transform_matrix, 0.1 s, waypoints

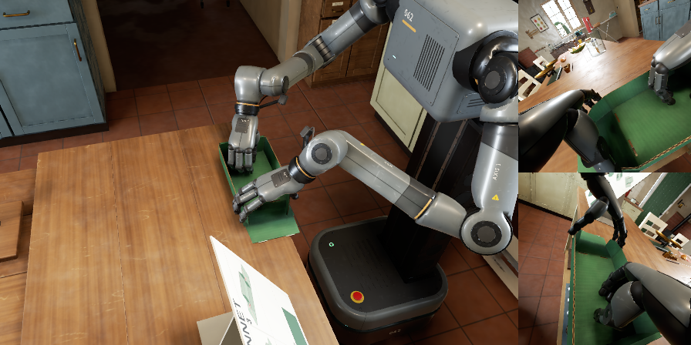R 504 -55 19, -10 1 -100, 55 83 -5, 23, tips 17 27 124, 25 67 124, 6 66 124, -14 67 121. L 507 107 39, 1 -19 -98, -100 -2 -1, 96, tips 16 25 117, 31 -121 114, 6 -122 114, -19 -118 115. Base. Camera 733 749 799, -22 -68 -70, -96 27 3
right matrix: -0.828 0.552 -0.099 0.504 0.554 0.833 0.009 -0.055 0.087 -0.047 -0.995 0.019; gripper: 0.023; thumb: 0.017 0.027 0.124; index: 0.025 0.067 0.124; middle: 0.006 0.066 0.124; ring: -0.014 0.067 0.121
left matrix: 0.018 -1.000 0.011 0.507 -0.982 -0.020 -0.186 0.107 0.186 -0.008 -0.983 0.039; gripper: 0.096; thumb: 0.016 0.025 0.117; index: 0.031 -0.121 0.114; middle: 0.006 -0.122 0.114; ring: -0.019 -0.118 0.115
base: 0.000 0.000 0.000

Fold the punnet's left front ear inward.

right matrix: -0.825 0.550 -0.131 0.505 0.555 0.832 0.000 -0.058 0.109 -0.073 -0.991 0.004; gripper: 0.036; middle: 0.006 0.094 0.130; ring: -0.015 0.067 0.121
left matrix: 0.017 -1.000 0.007 0.509 -0.983 -0.019 -0.185 0.102 0.185 -0.004 -0.983 0.037; thumb: 0.017 0.021 0.119; index: 0.031 -0.117 0.116; ring: -0.019 -0.118 0.114
base: 0.000 0.000 0.001
